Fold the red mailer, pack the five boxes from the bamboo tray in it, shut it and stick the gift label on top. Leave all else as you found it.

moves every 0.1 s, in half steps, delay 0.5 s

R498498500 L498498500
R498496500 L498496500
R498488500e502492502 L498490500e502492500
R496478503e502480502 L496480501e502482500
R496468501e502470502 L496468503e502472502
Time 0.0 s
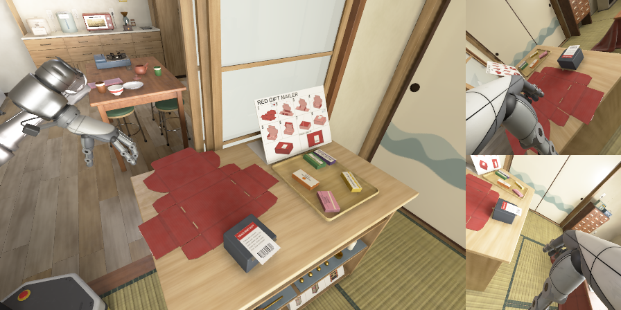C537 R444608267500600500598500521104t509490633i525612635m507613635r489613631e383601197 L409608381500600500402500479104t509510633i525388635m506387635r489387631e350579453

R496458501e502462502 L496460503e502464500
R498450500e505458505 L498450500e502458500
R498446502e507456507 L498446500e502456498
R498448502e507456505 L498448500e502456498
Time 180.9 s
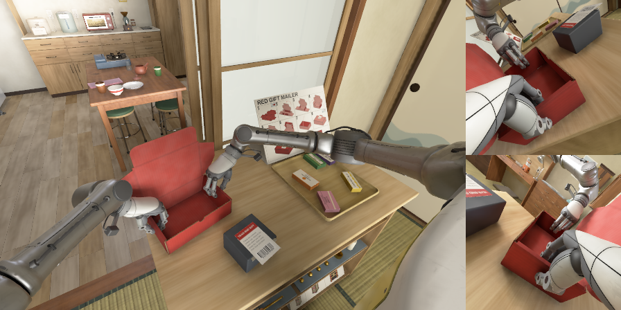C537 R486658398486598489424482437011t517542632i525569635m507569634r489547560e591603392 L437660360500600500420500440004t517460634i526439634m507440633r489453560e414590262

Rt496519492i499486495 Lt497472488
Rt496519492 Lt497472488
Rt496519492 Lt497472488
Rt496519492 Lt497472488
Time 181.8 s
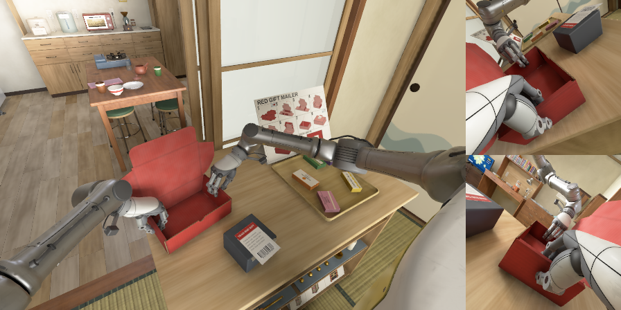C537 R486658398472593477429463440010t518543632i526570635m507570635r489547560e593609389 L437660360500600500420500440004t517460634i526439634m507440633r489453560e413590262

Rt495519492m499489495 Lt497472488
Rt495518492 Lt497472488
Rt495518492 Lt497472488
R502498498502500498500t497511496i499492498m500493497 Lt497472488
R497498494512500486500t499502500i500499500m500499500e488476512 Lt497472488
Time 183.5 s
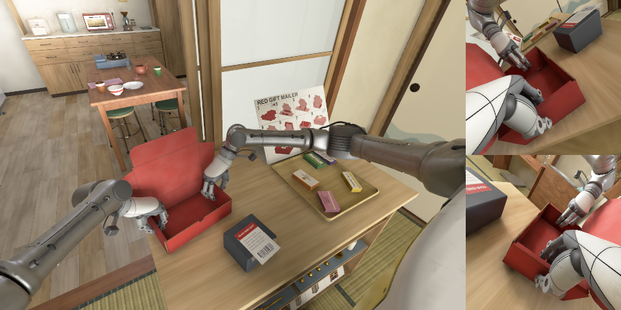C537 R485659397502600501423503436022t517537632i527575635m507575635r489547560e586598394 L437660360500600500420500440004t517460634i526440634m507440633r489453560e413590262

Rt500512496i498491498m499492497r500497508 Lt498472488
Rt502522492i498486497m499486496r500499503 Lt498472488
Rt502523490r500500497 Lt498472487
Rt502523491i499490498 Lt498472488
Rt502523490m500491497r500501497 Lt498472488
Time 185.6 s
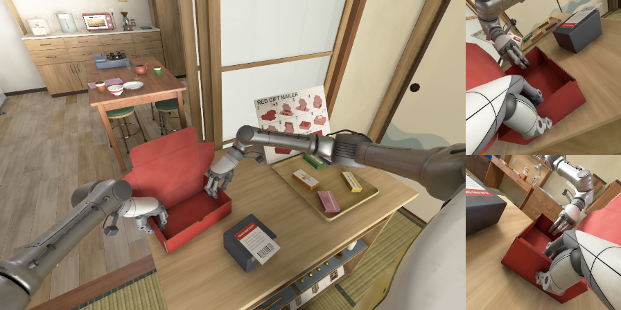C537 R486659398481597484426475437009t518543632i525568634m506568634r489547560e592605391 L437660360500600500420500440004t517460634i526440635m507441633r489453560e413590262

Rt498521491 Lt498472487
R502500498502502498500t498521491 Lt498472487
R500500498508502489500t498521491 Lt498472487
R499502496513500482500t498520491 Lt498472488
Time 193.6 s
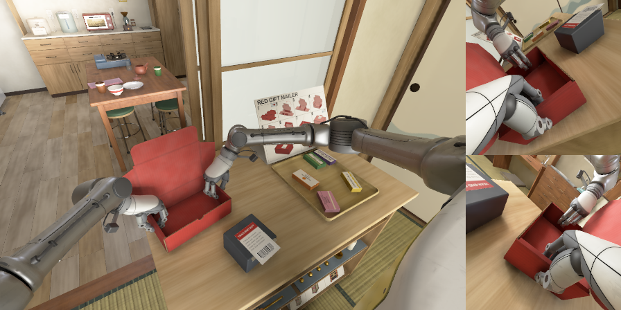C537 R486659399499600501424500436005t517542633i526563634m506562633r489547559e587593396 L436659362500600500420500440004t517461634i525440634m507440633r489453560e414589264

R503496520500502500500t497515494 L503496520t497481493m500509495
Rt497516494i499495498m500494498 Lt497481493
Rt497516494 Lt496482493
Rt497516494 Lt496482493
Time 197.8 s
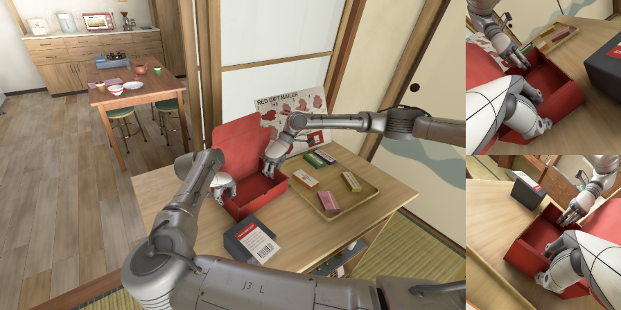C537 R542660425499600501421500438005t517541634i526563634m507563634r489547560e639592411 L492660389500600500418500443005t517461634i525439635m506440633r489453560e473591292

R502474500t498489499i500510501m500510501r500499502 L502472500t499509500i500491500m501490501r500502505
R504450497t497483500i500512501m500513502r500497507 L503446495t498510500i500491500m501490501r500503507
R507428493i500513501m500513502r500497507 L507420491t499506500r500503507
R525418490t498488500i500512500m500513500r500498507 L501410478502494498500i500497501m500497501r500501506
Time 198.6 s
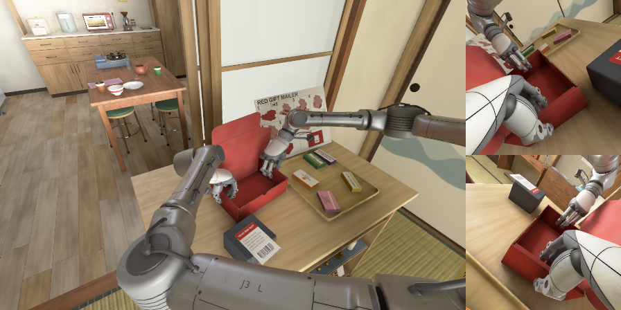C537 R541655425500600500421500438029t515529633i526574635m506574635r489545563e640589412 L492655389500600500418500443025t515471634i525429635m506430634r489455564e472589291

R632526504498506498500m500505500 L446480409511448490500e487468364
R602544503i500501500 L446482409511448490500e496462371
R557568501t500499500 L446482409511448490500e505456376
R518562499 L461488431509460493500e509468412
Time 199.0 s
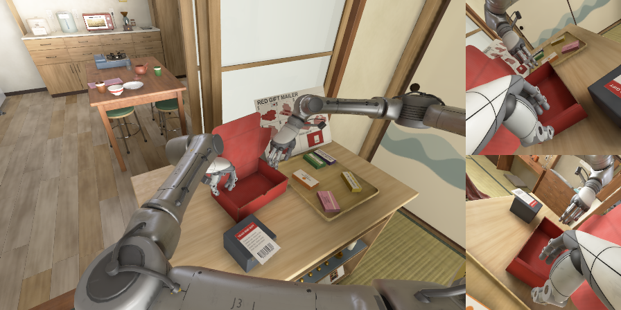C537 R553641423499600501420500440062t512513634i526591636m506591635r489543571e658582416 L489637380502600504428504431030t515473634i525426636m507427635r489456570e464579272

R504532499 L480494465
R502508500
hold
hold
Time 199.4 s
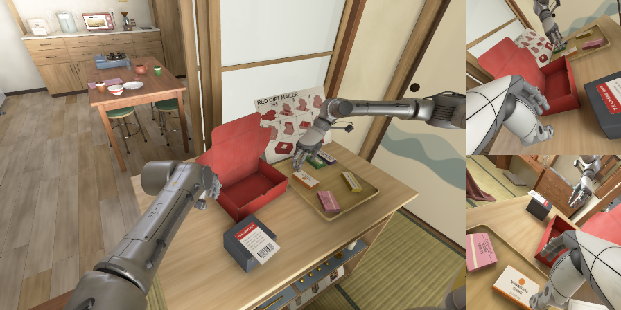C537 R574646424499600501418500443077t511505634i526598636m507598635r489543571e675582414 L479633365505599512454513412030t515472634i525426636m506427635r489456571e463573251

hold
R502524498500502500500t500503500i500498500m500498500
R500550500t501506500i500495500m500495500
R500552500
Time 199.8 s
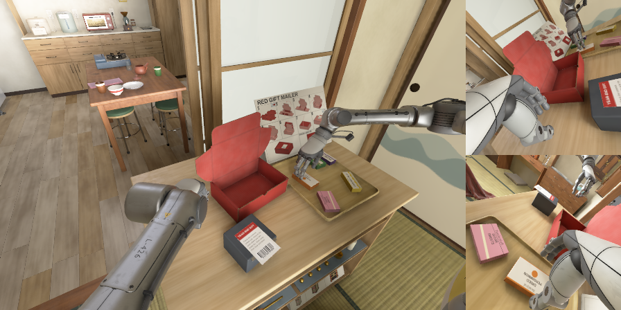C537 R576654424500600500418500443077t511504634i526597635m507598635r489543571e676586412 L474632356505598517470518406030t515472634i525426636m506427635r489456571e464568238

R502534500t501505500i500495500m500495500
R504516497t501505500i500495500m500495500
Rt501505500i500495500m500495500
Rt501505500i500495500m500495500
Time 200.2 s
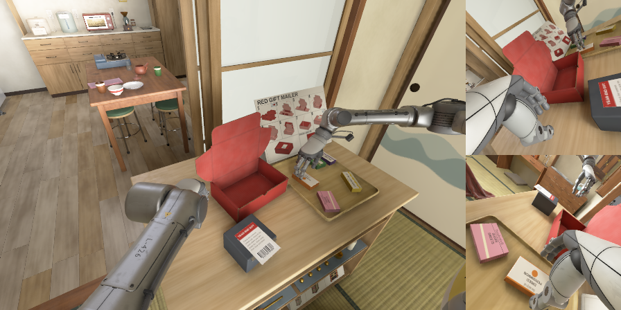C537 R576656424500600500418500443076t511505634i526597635m507597635r489543571e676587412 L474632356505598517470518406030t515472634i525426636m506427635r489456571e464568238

Rt501504500i500495500m500495500
R502500500t501504500i500495500m500495500
Rt501504500i500495500m500495500
Rt500502500i500499500m500499500
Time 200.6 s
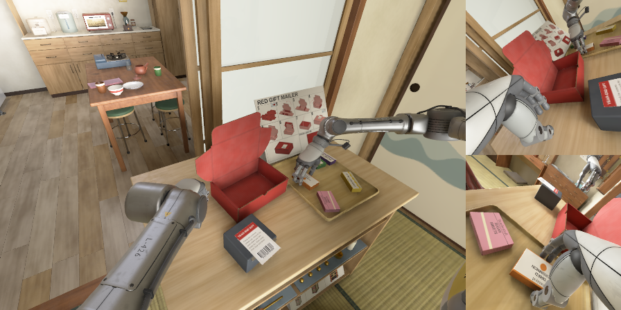C537 R576664424500600500418500443063t512511634i526591635m506591635r489543571e674592411 L474632356505598517470518406030t515472634i525426636m506427635r489456571e464568238

Rt500510499i499496499m500496498r500500498
Rt501518498i499492499m500492498r500500497
Rt501521497i499490499m500491498r500500497
Rt501521497i499489499m500490498r500500497
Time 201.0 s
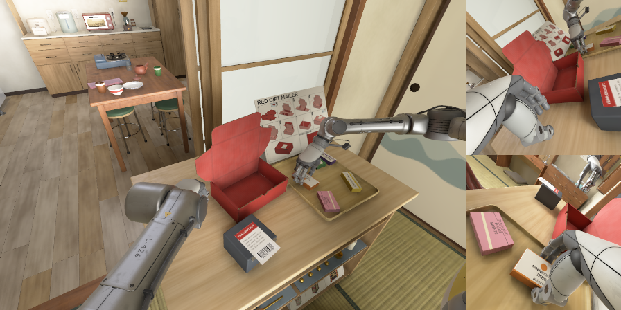C537 R576664424500600500418500443053t513516634i526585636m506585636r489543571e674592411 L474632356505598517470518406030t515472634i525426636m506427635r489456571e464568238

Rt501520497m500489498r500500497
Rt501520496r500500497
Rt501521496r500500497
Rt501521496r500501497
R502500500t501521496r500501497
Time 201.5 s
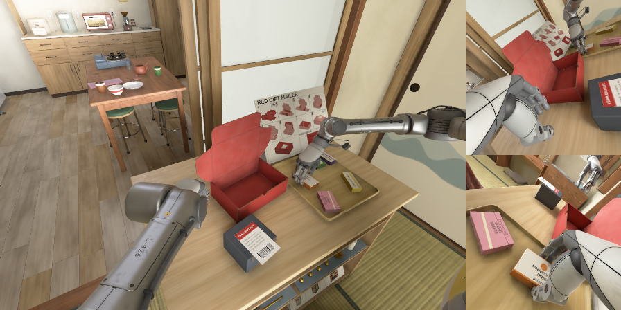C537 R576664424500600500418500443050t513518634i526584635m507584635r489543568e674592411 L474632356505598517470518406030t515472634i525426636m506427635r489456571e464568238

Rt501521496r500501497
Rt501521496r500501498
Rt501520496
Rt501520496r500502499
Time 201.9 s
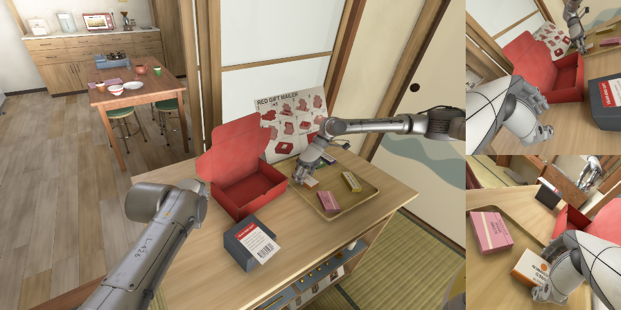C537 R576664424500600500418500443050t513518634i525584636m507584635r489543565e674592411 L474632356505598517470518406030t515472634i525426636m506427635r489456571e464568238

R502494500t501520496
R502468500t501521496
R500434500500502500500t501521496e508460511
R502404502500512500500t501521496
R504398501500526500500t501521496
R505430503500544500500t501521496
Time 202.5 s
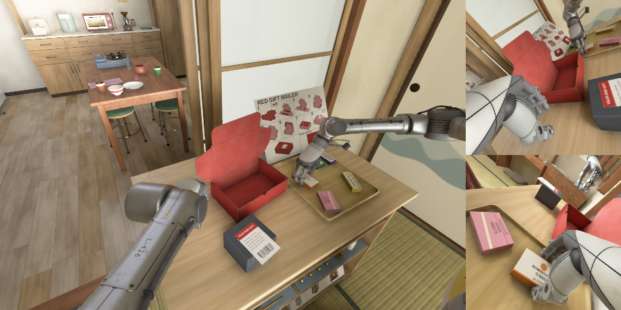C537 R576664424500600500418500443050t513518634i525584636m507584635r489546561e674592411 L474632356505598517470518406030t515472634i525426636m506427635r489456571e464568238

R505468507500560500500t501521496
R505490507500568500500t501521496
R505492507500568502500t501521496
R505494505500568502500t501521496
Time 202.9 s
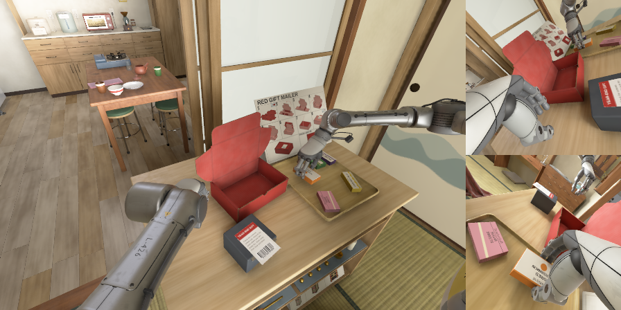C537 R576650425500600500415500448050t513518634i525584636m507584635r489547560e679582413 L474632356505598517470518406030t515472634i525426636m506427635r489456571e464568238

R503494506500568502500t501521496
R493494497500566502500t501521496
R480496489502562502500t501521496
R457498472502556500500t501521496
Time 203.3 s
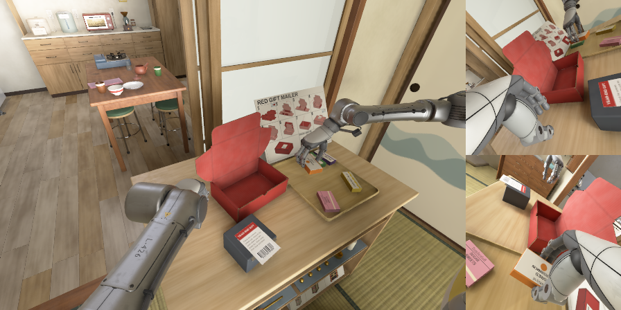C537 R577643426501600500402501481050t513518634i526584636m507584635r489547560e685580412 L474632356505598517470518406030t515472634i525426636m506427635r489456571e464568238

R432500454502550500500t501521496
R403498434502544500500t501521496
R382498419502540500500t501521496
R373500412502536498500t501521496
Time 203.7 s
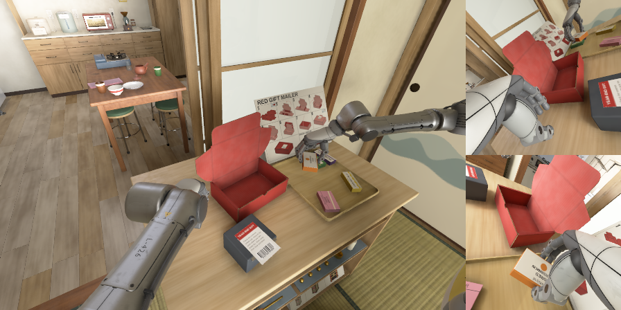C537 R577642427500600499404500529050t513518634i526584636m507584635r489547560e689586409 L474632356505598517470518406030t515472634i525426636m506427635r489456571e464568238

R372498414502532498500t501521496e328538474
R378500430502524500500t501521496e342518470
R383500449502514500500t501521496e361504467
R390500470500506500500t501521496e382494468
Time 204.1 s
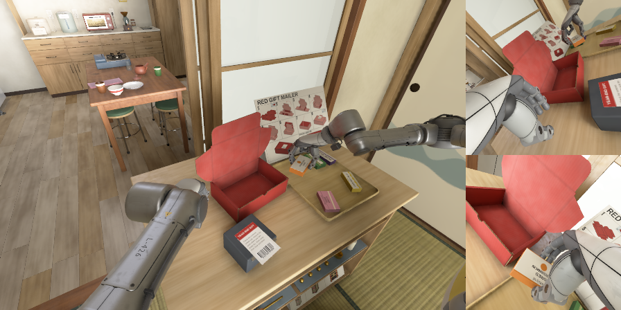C537 R564641419499600500421500561050t513518634i526584636m507584635r489547560e673600408 L474632356505598517470518406030t515472634i525426636m506427635r489456571e464568238

R394498480t500521496e394486468
R397500486t500521496i500490498e400480465
R403500487t500521496e409478463
R438498491t500521496
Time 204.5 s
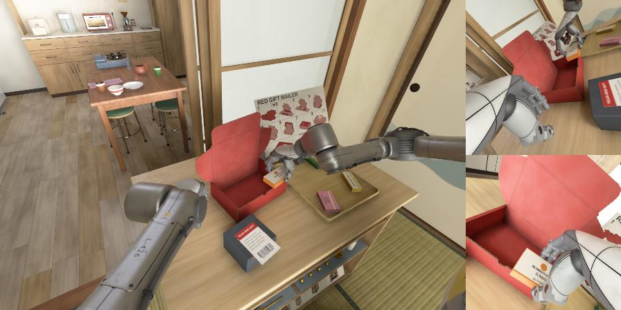C537 R535642402500600500438500578050t513518634i526584636m507584635r489547560e634608402 L474632356505598517470518406030t515472634i525426636m506427635r489456571e464568238

R477498495t500521496
Rt500521497
Rt501521497
Rt501521496
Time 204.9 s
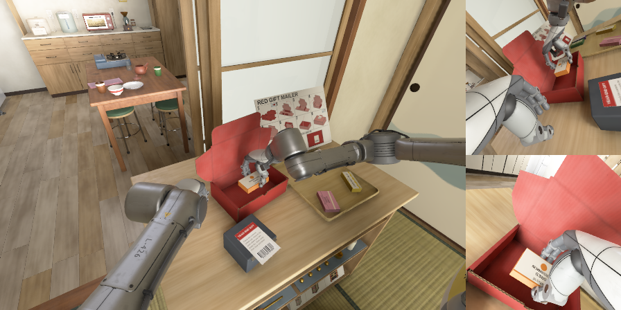C537 R516642398501600499439501579050t513518634i526584636m507584635r489547560e618605397 L474632356505598517470518406030t515472634i525426636m506427635r489456571e464568238

Rt501521496
R497518505t501521496
R490550516t501521496
R489578518500502500500t501521496
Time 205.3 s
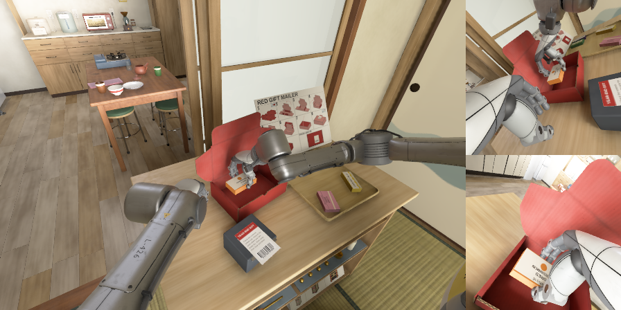C537 R507642397500600500439500579050t513518634i526583635m507584635r489547560e611603393 L474632356505598517470518406030t515472634i525426636m506427635r489456571e464568238

R495590509t501521496
R500580502t501521496e501530480
R504560497t501521496e502520486
R504532499t501521496
